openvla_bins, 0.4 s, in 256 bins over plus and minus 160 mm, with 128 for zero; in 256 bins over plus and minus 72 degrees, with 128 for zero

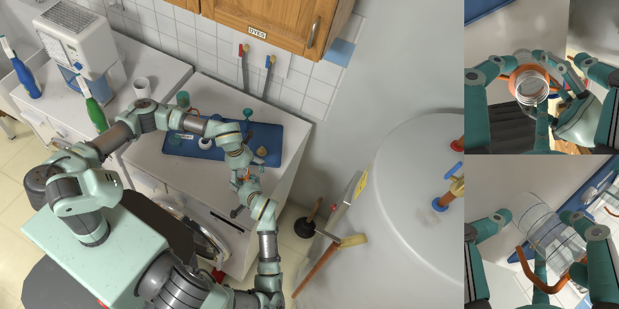R 38 111 1335, -26 -24 94, -21 -93 -30, 67, tips 0 -50 147, 33 16 152, -34 17 152. L 49 60 1286, 27 51 82, 96 -13 -23, 77, tips 0 53 147, 38 -21 148, -38 -20 147. Base. Camera 1252, 2 -53 -85

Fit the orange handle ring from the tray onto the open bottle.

128 128 128 128 128 128 92 128 128 128 128 128 128 128 128 128 122 90 107 130 131 121 148 128 124 128 131 125 127 125 126 128 128 128 128
